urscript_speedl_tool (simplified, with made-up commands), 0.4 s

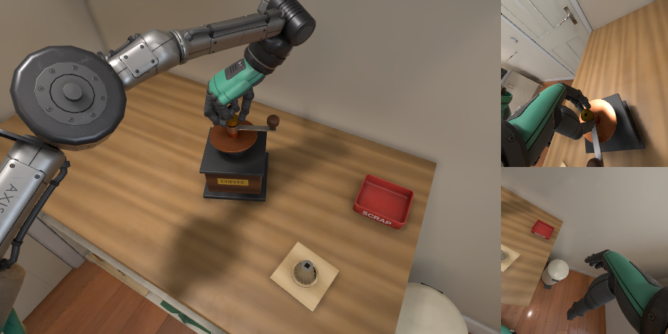R 243 299 0, 0 100 0, 70 0 71, 96, tips 15 -12 123, 21 106 124, 4 106 125, -13 107 122, -28 104 102. L -52 411 468, 0 100 1, 99 0 16, 23, tips 14 -27 124, 25 -64 125, 6 -65 125, -10 -43 56, -22 -42 51. Base. Camera 1429, -2 78 63, 100 3 0

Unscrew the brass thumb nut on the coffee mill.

right: speedl(in_tool([0.000, 0.000, 0.000, 0.00, 0.00, 0.00]), a=5)
right: rq_move(0)
right: set_thumb([0.000, 0.000, 0.000])
right: set_index([0.000, 0.000, 0.000])
right: set_middle([0.000, 0.000, 0.000])
right: set_ring([0.000, 0.000, 0.000])
right: set_little([0.000, 0.000, 0.000])
left: speedl(in_tool([0.000, -0.002, 0.002, 0.00, -0.01, 1.22]), a=5)
left: rq_move(162)
left: set_thumb([-0.001, 0.018, 0.001])
left: set_index([0.000, -0.016, 0.000])
left: set_middle([0.000, -0.018, 0.001])
left: set_ring([0.000, 0.004, 0.008])
left: set_little([-0.001, 0.002, 0.006])
set_base([0.000, 0.000, 0.000])
